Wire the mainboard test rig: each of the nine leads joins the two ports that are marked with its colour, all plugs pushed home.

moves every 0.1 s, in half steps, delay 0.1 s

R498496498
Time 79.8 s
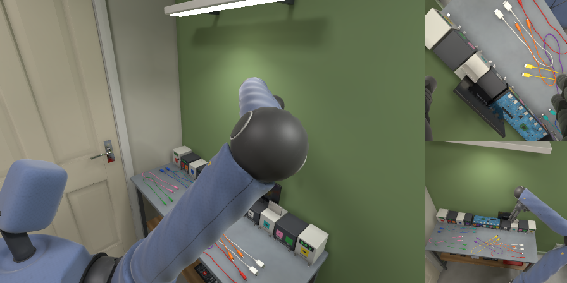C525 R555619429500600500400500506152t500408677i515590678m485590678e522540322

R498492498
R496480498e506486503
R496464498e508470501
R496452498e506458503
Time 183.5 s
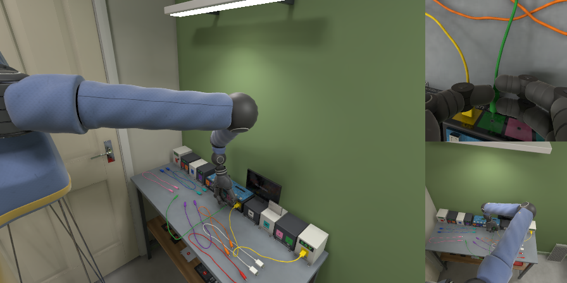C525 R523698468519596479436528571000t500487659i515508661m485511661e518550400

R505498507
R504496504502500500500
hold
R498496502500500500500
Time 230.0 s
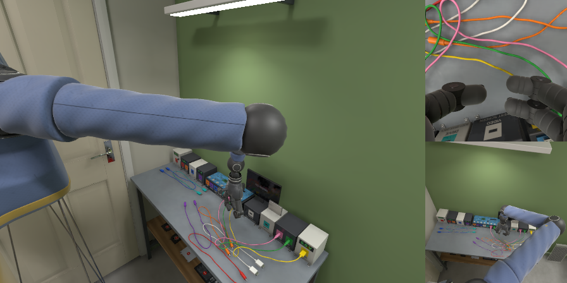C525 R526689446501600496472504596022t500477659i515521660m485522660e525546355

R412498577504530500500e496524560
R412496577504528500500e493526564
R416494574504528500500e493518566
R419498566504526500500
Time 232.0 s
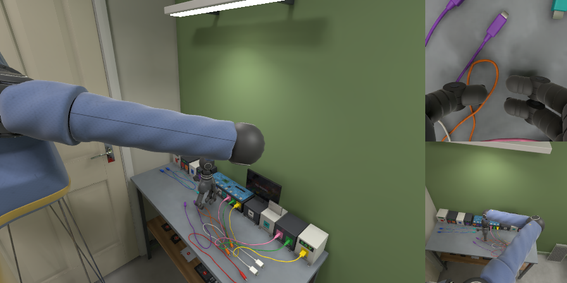C525 R495703470499600500563500578020t500478659i515520660m485521660e520566378

R496528500
R498518498t500504500i500496500m500496500e498508504
R498506500t500505500i500495500m500495500
Ri500495500m500495500
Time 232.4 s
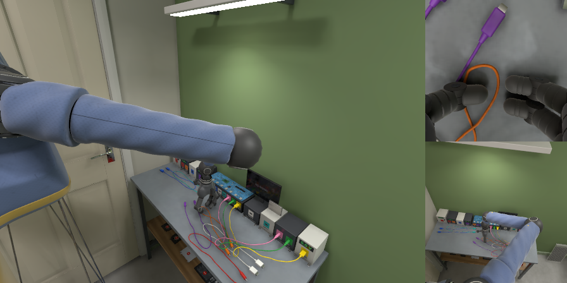C525 R495709470500600500566500575017t500480659i515519660m485519660e519569379

Rt500503500i500495500m500495500
Rt500503500i500495500m500495500
Rt500503500i500495500m500495500
Rt500504500i500495500m500495500
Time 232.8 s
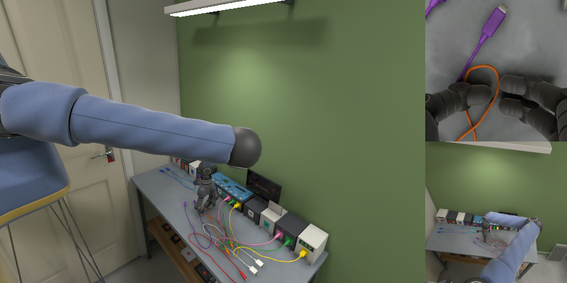C525 R495709470500600500566500575006t500484659i515513660m485513660e519569379

Rt500504500i500495500m500495500
Rt500504500i500495500m500495500
Rt500504500i500495500m500495500
Rt500504500i500495500m500495500
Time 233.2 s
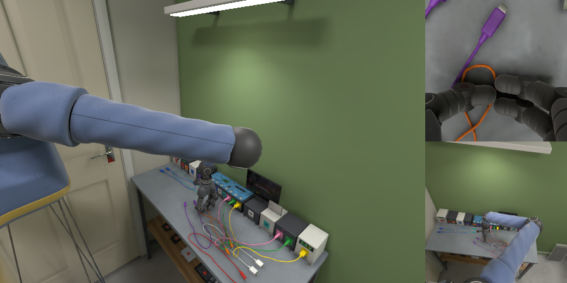C525 R495709470500600500566500575000t500489659i515507660m485507660e519569379

Rt500504500m500496500
Rt500505500
Rt500501499i500499499m500499499
Rt500503498i500496498m500496498
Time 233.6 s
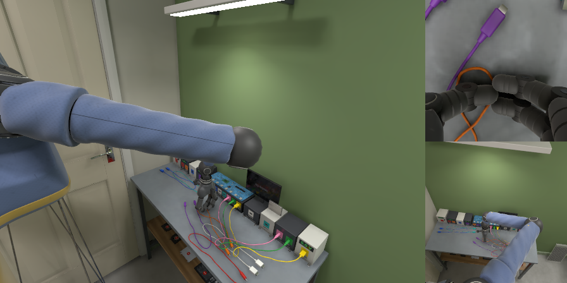C525 R495709470500600500566500575000t500491659i515505661m485505661e519569379

Rt500506496i500494497m500494497
R498498500t500507495i500493496m500493496
R496486500500498500500
R490474501500496500500
R475464505500486500500
R459462510500474500500
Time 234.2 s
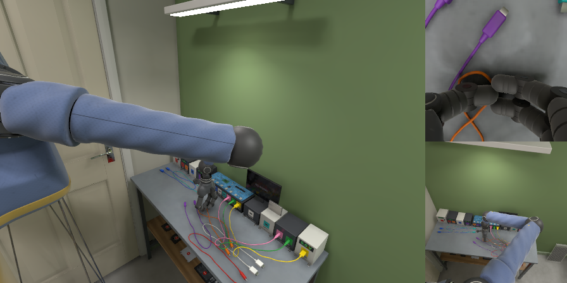C525 R494706470500600500565500576000t500491659i515504660m485504660e520568379

R451460511500468500500
R451460511500466500500
R451460511498466500500e499478528
R449462511498466500500e499476530
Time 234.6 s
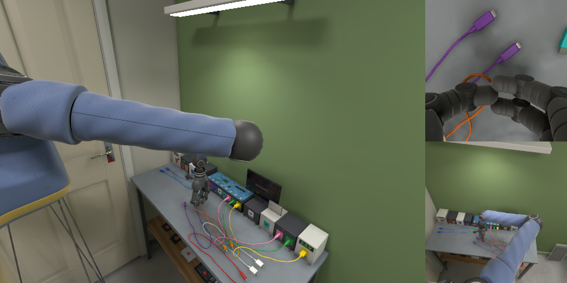C525 R485698473500600501547499589000t500491659i515504660m485504660e520564382

R446464513500468500500e497482530
R445472510500468500500e497486528
R441478510500468500500e495492532
R438484512498468500500
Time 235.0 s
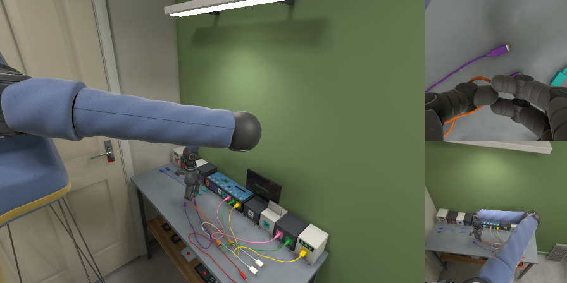C525 R474692475500600501523499597000t500491659i515503660m485504660e520560388

R437488510498470500500
R437490510500470500500
R437492510500470500500
R436492512500470502500
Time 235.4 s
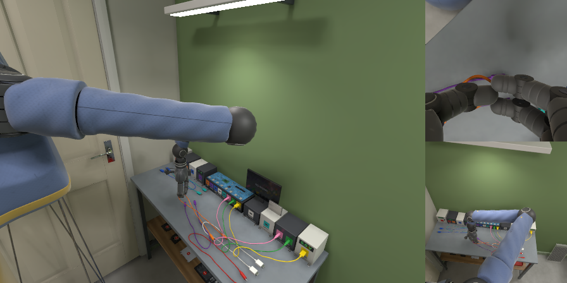C525 R461689477500600500500500600000t500491659i515503660m485504660e517559397

R436490512500470502500e486498543
R436492512500470500500
R438494516500472500500
R442498520500474500500
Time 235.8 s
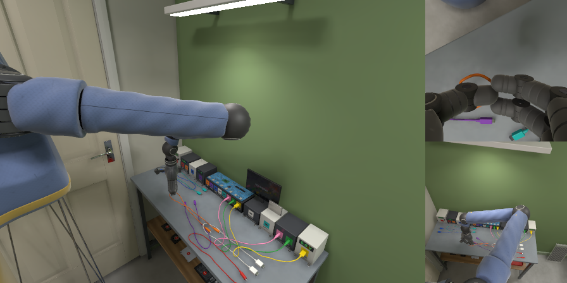C525 R447688480500600500477499597000t500491659i515503660m485504660e514559407

R447502529500478500500
R448506535500482500500
R452510539500484500500e470508557
R455512542500486500500
